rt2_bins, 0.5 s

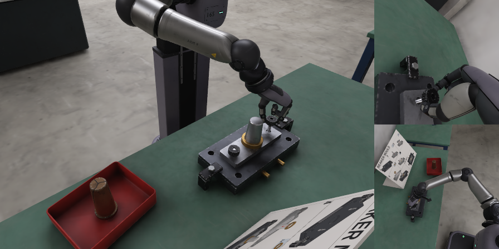R 574 -133 87, 0 0 -100, 61 79 0, 13, tips 13 21 104, 12 56 105, 6 38 53, -8 36 47. Base. Camera 923 -602 515, -66 40 -64, 52 86 1

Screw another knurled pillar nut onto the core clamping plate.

0 128 128 116 128 129 124 255 128 128 128 128 128 128 128 128 128 128 128 128 128 128 128
